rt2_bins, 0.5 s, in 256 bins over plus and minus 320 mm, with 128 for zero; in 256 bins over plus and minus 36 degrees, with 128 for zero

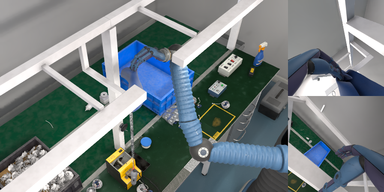R 634 -11 1823, 0 0 -100, 100 0 0, 116, tips 15 -27 139, 23 111 142, 6 111 142, -11 111 137. L 812 637 1604, 23 91 -34, -9 -33 -94, 2, tips 9 -25 144, 17 -42 142, 5 -43 144, -10 -42 138. Camera 85 1394 2543, 45 -51 -73, -75 -66 0

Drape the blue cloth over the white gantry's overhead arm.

0 128 128 128 128 128 128 0 128 128 128 128 128 128 128 128 128 128 128 128 128 128 128 128 128 128 255 128 128 128 128 128 128 128 128 128 128 128 128
